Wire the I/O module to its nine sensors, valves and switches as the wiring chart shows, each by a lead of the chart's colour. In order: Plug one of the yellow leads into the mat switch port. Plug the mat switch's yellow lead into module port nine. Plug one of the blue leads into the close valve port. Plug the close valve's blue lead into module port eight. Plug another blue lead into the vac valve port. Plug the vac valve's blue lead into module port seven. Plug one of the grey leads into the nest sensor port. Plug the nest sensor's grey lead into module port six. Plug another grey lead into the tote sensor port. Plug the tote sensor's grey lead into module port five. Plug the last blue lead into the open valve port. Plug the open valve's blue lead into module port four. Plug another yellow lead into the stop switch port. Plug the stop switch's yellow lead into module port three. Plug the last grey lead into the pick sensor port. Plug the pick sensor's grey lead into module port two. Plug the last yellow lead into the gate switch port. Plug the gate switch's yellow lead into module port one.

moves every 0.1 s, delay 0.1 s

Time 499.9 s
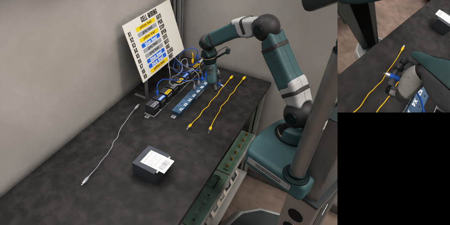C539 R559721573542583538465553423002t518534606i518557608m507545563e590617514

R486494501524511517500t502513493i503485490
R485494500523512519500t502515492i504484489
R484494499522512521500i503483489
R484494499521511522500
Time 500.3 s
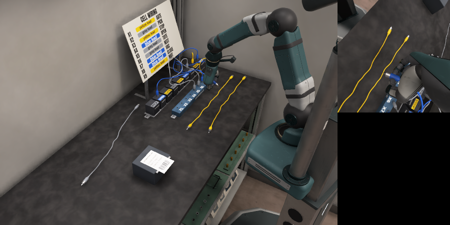C539 R552718574529575559437562452001t518534606i519556608m507545563e598608501

R483495499520510523500
R482495500518509524500
R481497502517509525500
R480500505516508526500
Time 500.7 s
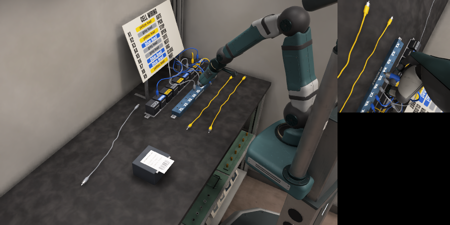C539 R545715575515564575413545479001t518534606i519556608m507545563e601606495

R474508515515507527500
R468517525514506525500
R468527531511504520500
R472532532508503515500
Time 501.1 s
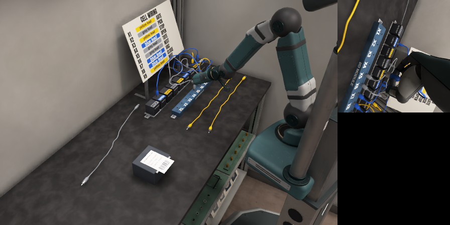C539 R533719583502551586401512495001t518534606i519556608m507545563e590613507

R481534526505502509500
R490534519503502505500
R496533513
R500530508
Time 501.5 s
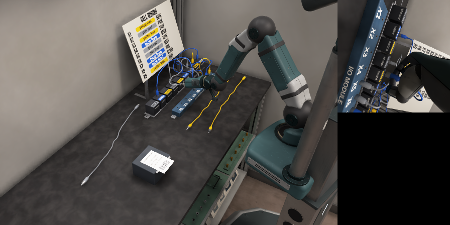C539 R526731593500546589400500499001t518534606i519556608m507545563e581624518

R501518504t502513493i503485490
R500506501500500500500t501511495i502488494m500500499
Rt501507497i502491496
hold
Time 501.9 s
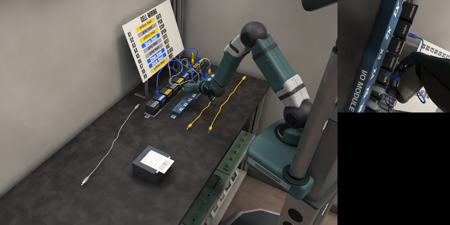C539 R526739595500545589400500500001t518534606i520556608m507545563e578630523

hold
Rm500500501
hold
hold
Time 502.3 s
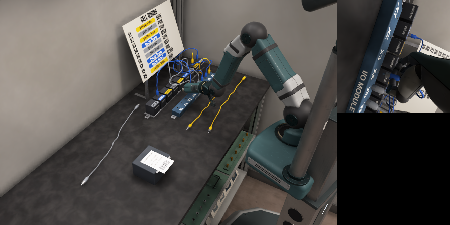C539 R526739595500545589400500500001t517534606i521557609m507545562e578630523

hold
hold
hold
hold
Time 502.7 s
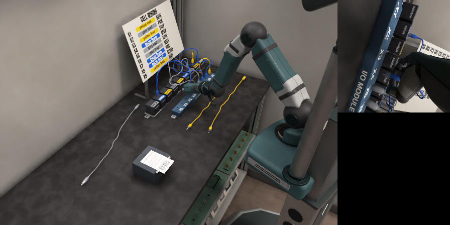C539 R526739595500545589400500500001t517534606i521557609m507545563e578630523

hold
R499505500
R498510499
R499510500
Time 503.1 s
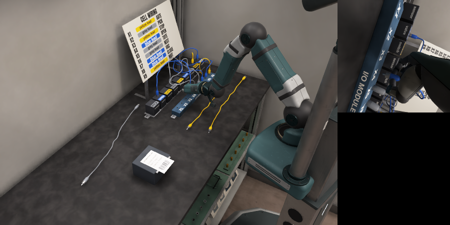C539 R526741595500545589400500500001t517534606i521557609m507545563e577632524

R500508501
hold
R500502500
R500502501t502509496i500488493
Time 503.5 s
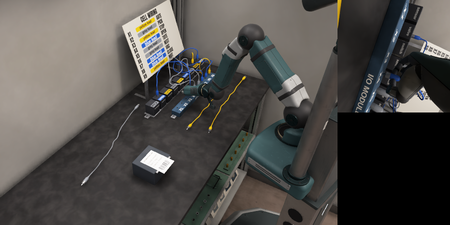C539 R526743595500545589400500500001t517534606i521557609m507545563e576633525

R501502502t503511495i501487492
R501502503t503512494i501485490
R501501503t503514492i502484489
R500501502500500500500t504516492i504483489
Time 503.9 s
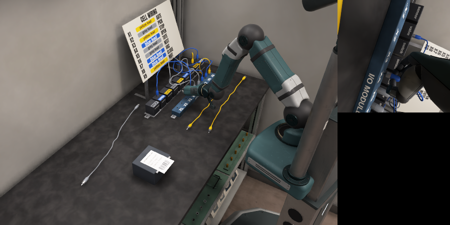C539 R526743596500545589400500500001t517535605i519556608m507545563e576634525

Rt504516491i504482488
hold
Rt503516492
hold
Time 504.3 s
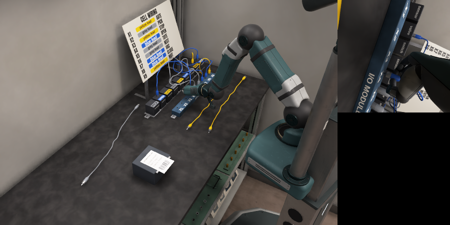C539 R526743596500546589400500501000t517535605i519556608m507545563e576634525

R501501502
R502501502
R501505502500500500500
R501509501
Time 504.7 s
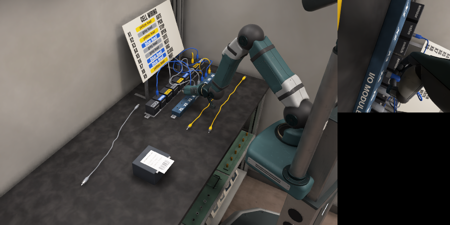C539 R526743596501545589400500501000t517535605i519556608m507545563e576634525

R501512501
R501513500
hold
hold
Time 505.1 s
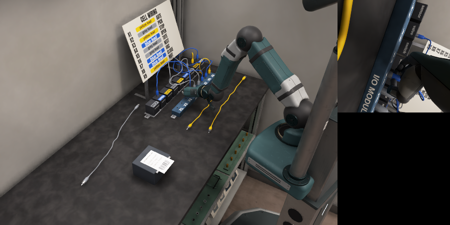C539 R526746596501545589400499501000t515535605i519555608m507545563e575636527

R501503499
R502499499
R502499499
hold
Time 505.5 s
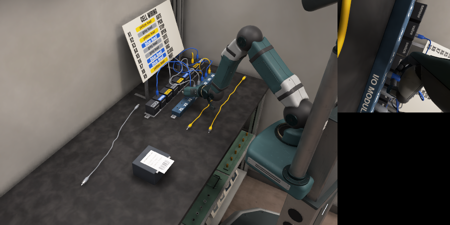C539 R526745596501546589400500501000t517535605i519555608m507545563e575636526

R501500500
hold
Rt502512494i503487492
Rt501504498i501495498
Rt500499500i500501500
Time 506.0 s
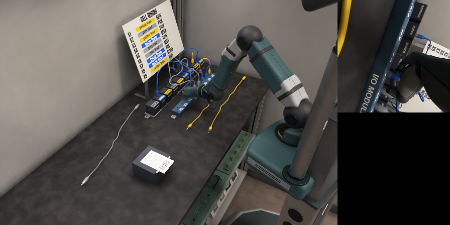C539 R526745596501545589400500501000t517535605i519555608m507545563e575636526

Rt500497501i500503500
Rt500495500i500504499
Rt499490500i498513499m500499505
Rt500490501i498514499m500499506
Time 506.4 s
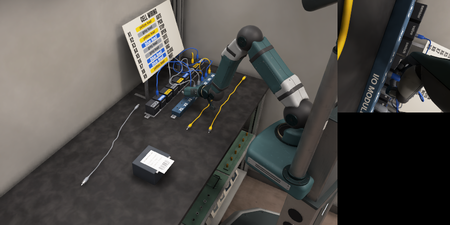C539 R526745596501546589400500501006t517531606i518560608m507545563e575636526

Rt500495501i499508500m500500506
Rm500500504
Ri500498500m500500504
R500500499m499500505
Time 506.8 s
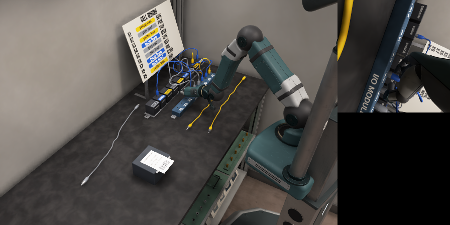C539 R527745596501545589400500501018t517524607i517570608m507544569e575635526

R500496489500499500500m499500506
R499489477500497500500m499500506
R499478468500496500500m500500503
R500469465500495500500m501500500
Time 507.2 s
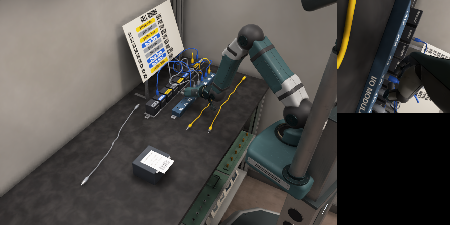C539 R526743591499545589400500499017t517525607i517569608m506544574e576633524

R504458469
R509450478499499500500m500500499
R517448498498503500500
R525452518497507500500
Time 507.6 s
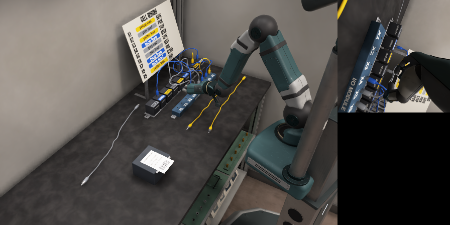C539 R529723578495546589400500494017t517525607i517569608m506544574e588614507

R533466534496511500500
R539480543495513500500
R542494546495514501500
R543502547495514501500
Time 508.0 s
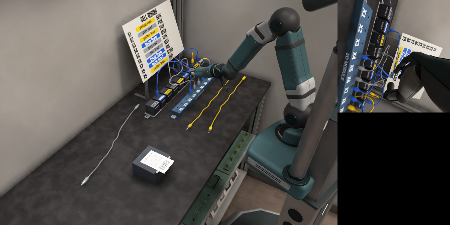C539 R543711592509552585401500511016t517525607i517569608m506544574e598610505

R544507548495514501500
R544509548495514501500
R544509547496514501500
R544510547496513502500
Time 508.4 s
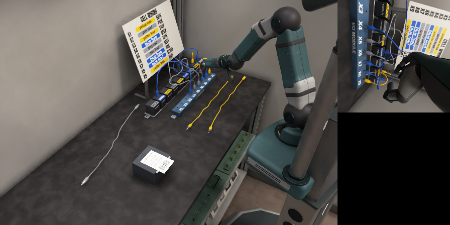C539 R561714612525558578405500530016t517525607i517569608m506544574e601614514

R543512544496512502500
R539516541496511501500
R534521535497509501500
R529525530498507501500
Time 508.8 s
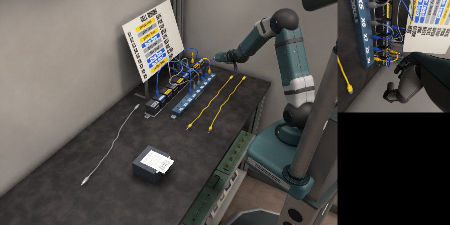C539 R576719628535563570410500544016t517525607i517569608m506544574e603618523

R523528524499506501500
R518530518499505501500
R514530515499504501500
R512530513499503500500
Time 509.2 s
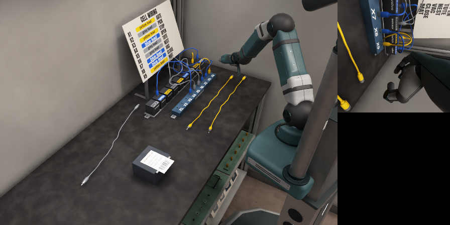C539 R587732639540566564415500553016t517525607i517569608m506544574e605630536

R512530512499503500500
R511528511
R506518507500502500500
hold
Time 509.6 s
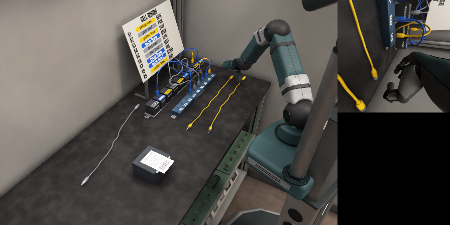C539 R592743643542567562417500556016t517525607i517569608m506544574e606637542

R500500499500500500500
hold
hold
hold
R499509498
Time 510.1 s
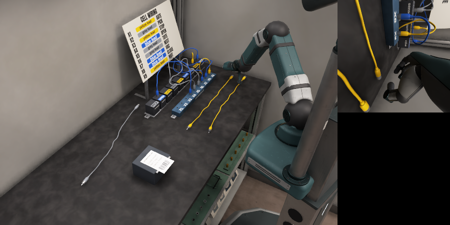C539 R592745644542567561417500556016t517525607i517569608m506544574e606638543

R497519496
R497521497
R498518498500500500500
R499515499
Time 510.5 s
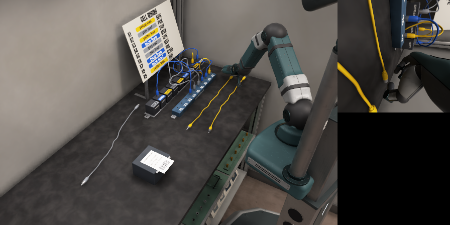C539 R591752643542567561417500556016t517525607i517569608m506544574e605643546

R499514499
R500508500
hold
hold
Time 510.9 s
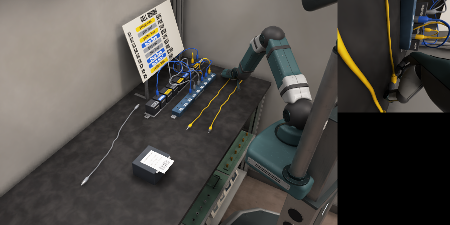C539 R591756643542567562417500556016t516525606i517569607m506544574e605646547

hold
Rt501505500i500495500
hold
hold
Ri501495500
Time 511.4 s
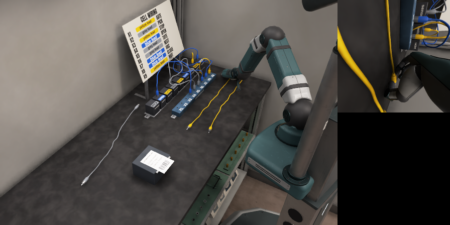C539 R591756643542567561417500556011t517529606i517566608m506543574e605646547

Ri501495500
Rt500497500
Rt500496500i500495500
Ri500495500
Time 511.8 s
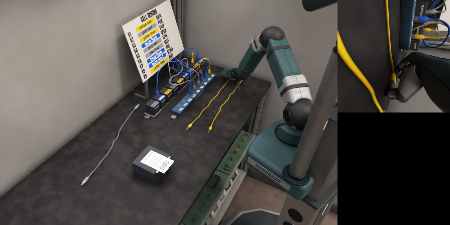C539 R591756643542567562417500556009t517528606i518561608m506543574e605645547

Ri500495500
Ri501495500
Ri501495500
Ri501495500
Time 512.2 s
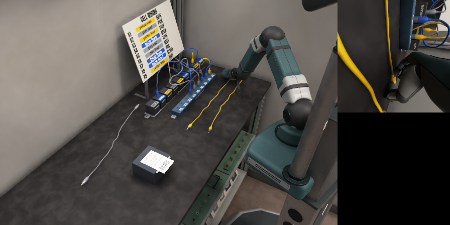C539 R591756643542567562417500556009t517526606i519556608m506543574e605645547

R500502499i500495500
Rt500503500i500498499
Rt501510497i501492495m500500498
Rt502517494i503487491m500500497
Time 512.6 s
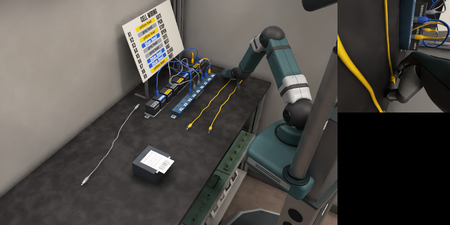C539 R591756643542567562417500556005t517529606i519554607m506543574e604645547

R500498500t502517492i504485489m500500497
R500491501i504483488m500500497
R500481501t501513492i504484489m500500497
R500471500t499508494i503488492m500500497
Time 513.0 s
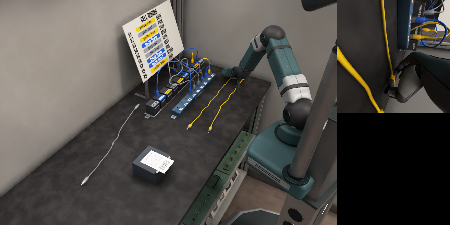C539 R591752643542567561417500556003t519531608i519555609m506544570e605642545

R500474500t498504495i502491494m500500497
R500487500m500500497
Rm500500497
Rm500500497
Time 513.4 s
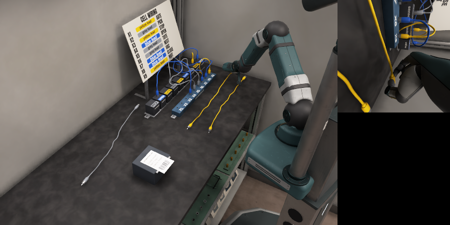C539 R591745643542567561417500556003t518531607i519556609m506544566e605638543

hold
Rm500501498
R497486495500499500500
R492463486500498500500
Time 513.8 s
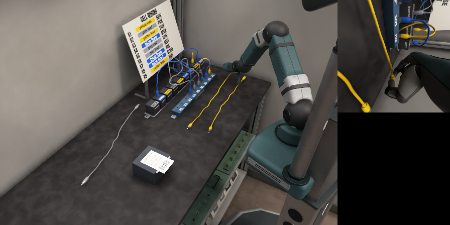C539 R591743642541567562417500556004t518531607i519556609m506544564e605636541

R487445478500498501500i502489493m500501499
R486441476499499503500
R486442477499501507500t499506495i502488492
R486442476498504511500t500508495i501487491
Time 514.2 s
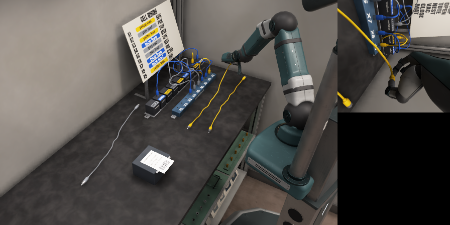C539 R585719632537569562416496555004t517532606i521555609m506545563e606620525

R486441475497506515500t500510494i501485490
R485441475496508517500t501511493i504483488
R485441476496509519500t500513491i504482487
R485442475495509519500
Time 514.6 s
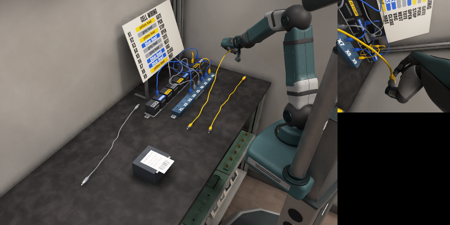C539 R578695621525579555426479564004t518532608i518556609m506545563e610608506

R485442475495508519500
R484442475495508519500
R485442475495508519500
R485442475495508519500
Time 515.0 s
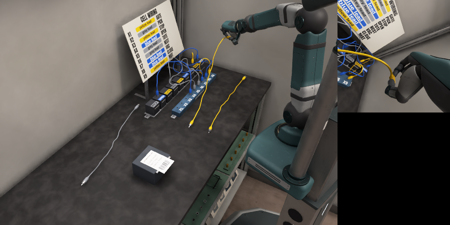C539 R571670610508588547442466574004t518532607i519556609m506545563e614602488

R485442475495507519500
R486443475494507518500
R495448476492509518500
R509456477488514519500
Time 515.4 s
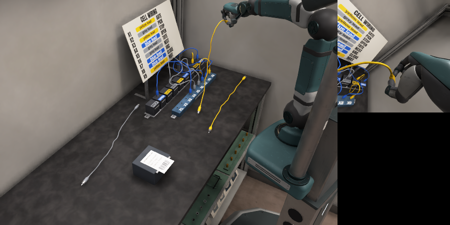C539 R566646599488591539462459583004t518532607i519556609m506545563e619601474

R524469480486517517500
R536484485486518513500
R542496489487518509500
R545501492487518508500
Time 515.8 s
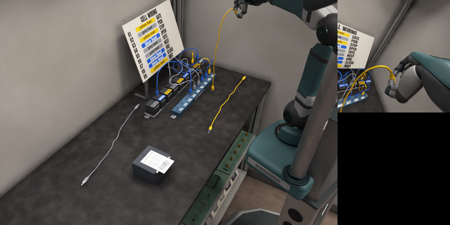C539 R579638591477594525493473596004t518532607i519556609m506545563e621601466

R546503493487519507500
R547504493487519507500
R548504493488520507500
R549503493489521507500
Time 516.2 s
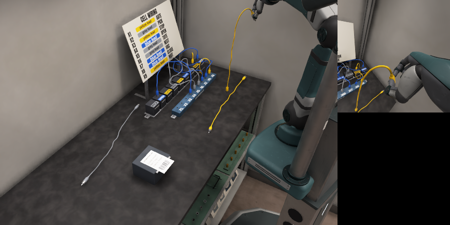C539 R597639587471595515523491597004t518532607i519556609m506545563e621601463

R539503494491517506500
R521502498
hold
Rt499511491i504483488
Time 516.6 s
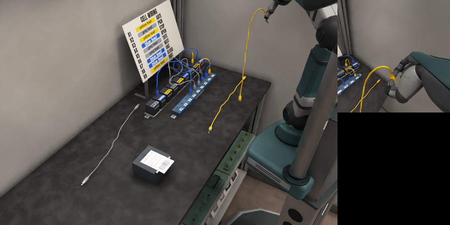C539 R606640586468594512537501593004t518532607i519556609m506545563e620601463

Rt499507494i503486491m500500499
Rt498503496i502490494
hold
R501501500
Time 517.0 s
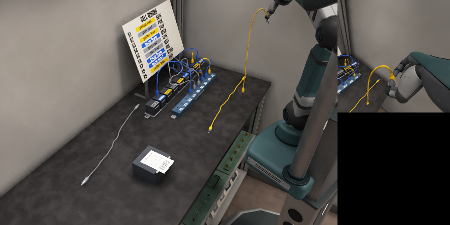C539 R607640586468594512537500593004t518532607i519556609m506545562e620601463

Rm500500501
R500500500500500500500
R500500500
hold
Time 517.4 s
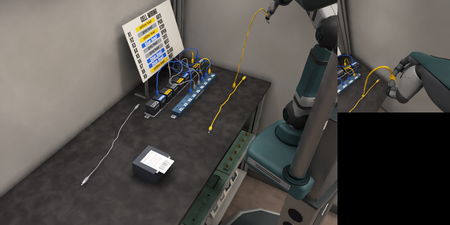C539 R607640586469594512537500593004t517532607i519556609m506545563e620601463

hold
hold
hold
hold
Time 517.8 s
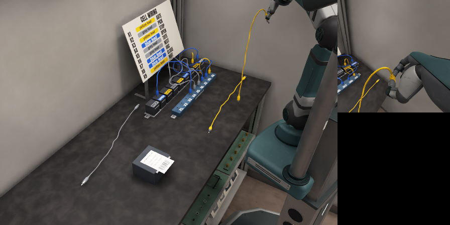C539 R607640586469594512537500593004t517532607i519556609m506545563e620601463

hold
hold
hold
hold
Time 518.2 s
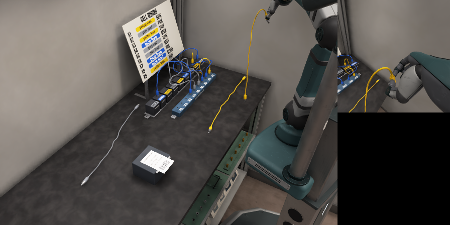C539 R607640586469594512537500593004t517532607i519556609m506545563e620601463

hold
hold
hold
R500494499499500500500
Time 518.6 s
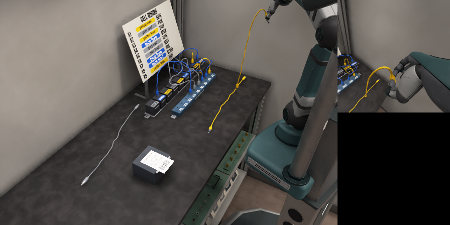C539 R607640586469594512537500593004t517532607i519556609m506545563e620601463

R500489498
R501492495498500500500
R501496493496500500500
R501499492495500500500
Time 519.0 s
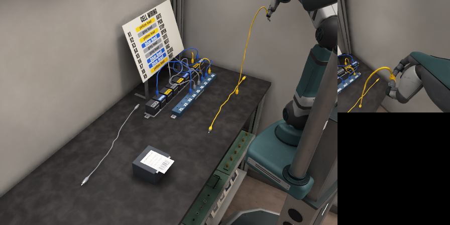C539 R607637584469594510537503593004t516532607i519556609m506545563e620601463

R501500491495501500500
R501500490495501500500
R501499490494500500500
R501500490494500500500
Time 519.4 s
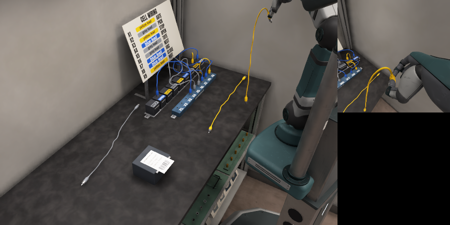C539 R608637580469595503538510592004t516532607i519556609m506545563e620601463

R501500490494500500500
R501500490494500500500
R502500490495500500500
R502500491495500500500
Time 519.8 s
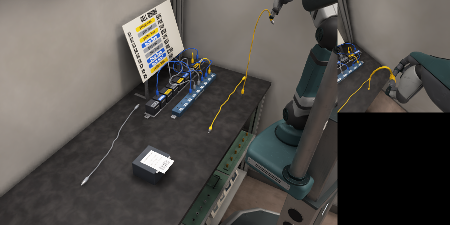C539 R609637575469595494539518591004t516532607i519556609m506545563e620601463

R501500491495500500500
R501500492495500500500
R501500494
R500500497498500500500
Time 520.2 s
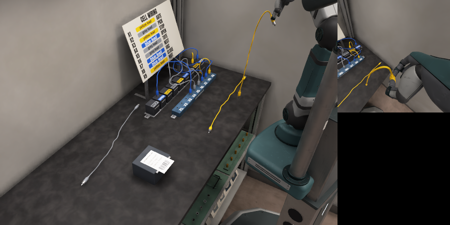C539 R609637571469595489539523589004t516532607i519556609m506545563e620601463

R496502500
R479516507502497501500
R461532512505493502500
R451539514506492503500t501504497i502489493
